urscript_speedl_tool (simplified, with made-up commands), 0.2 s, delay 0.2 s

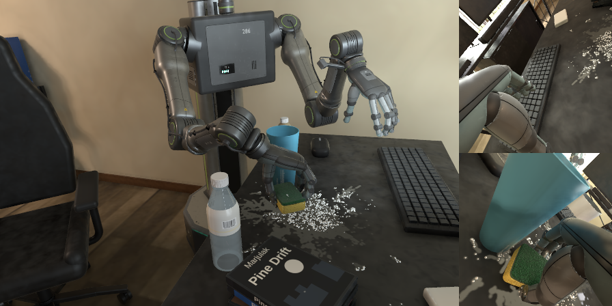R 117 449 718, 9 99 -5, 96 -7 28, 55, tips 19 18 149, 25 90 149, 5 90 149, -15 87 145, -33 88 130. L 370 339 898, 0 100 0, -40 0 92, 114, tips 18 13 147, 25 -124 148, 5 -124 149, -15 -125 145, -33 -123 122. Camera 471, -3 41 91, 100 8 0

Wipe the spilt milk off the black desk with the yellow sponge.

right: speedl(in_tool([-0.014, 0.063, 0.001, 0.01, 0.00, -0.29]), a=5)
right: rq_move(166)
right: set_thumb([0.000, 0.000, 0.000])
right: set_index([0.000, 0.000, 0.000])
right: set_middle([0.000, 0.000, 0.000])
right: set_ring([0.000, 0.000, 0.000])
right: set_little([0.000, 0.000, 0.000])
left: speedl(in_tool([0.000, 0.000, 0.000, 0.00, 0.00, 0.00]), a=5)
left: rq_move(0)
left: set_thumb([0.000, 0.000, 0.000])
left: set_index([0.000, 0.000, 0.000])
left: set_middle([0.000, 0.000, 0.000])
left: set_ring([0.000, 0.000, 0.000])
left: set_little([0.000, 0.000, 0.000])
